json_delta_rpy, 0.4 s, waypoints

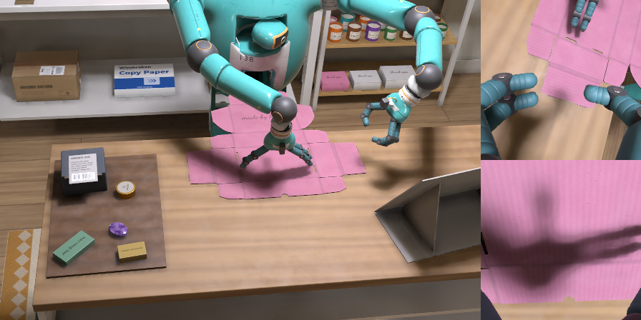R 543 -4 27, -13 1 -99, -3 100 1, 126, tips 0 -98 128, 12 102 129, -12 100 130. L 558 257 147, -1 -56 -83, -94 -27 20, 47, tips 0 33 129, 12 -32 130, -12 -32 130. Base. Camera 1993 -356 1373, -73 12 -67, 13 99 5

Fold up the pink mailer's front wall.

{"right": {"position": {"x": -62.6, "y": -5.1, "z": 59.8}, "rotation": {"roll": 0.4, "pitch": 3.8, "yaw": -1.0}, "thumb": {"thumb_x": 0.0, "thumb_y": -4.0, "thumb_z": -2.9}, "middle": {"middle_x": 0.0, "middle_y": 0.9, "middle_z": -0.9}}, "left": {"position": {"x": 12.0, "y": -31.3, "z": -4.3}, "rotation": {"roll": 0.0, "pitch": 0.1, "yaw": 0.0}, "thumb": {"thumb_x": 0.0, "thumb_y": -0.4, "thumb_z": 0.1}, "index": {"index_x": 0.0, "index_y": -0.3, "index_z": -0.4}, "middle": {"middle_x": 0.0, "middle_y": -0.3, "middle_z": -0.4}}, "base": {"forward": 0.1, "left": 0.1, "turn_left": 0.0}}
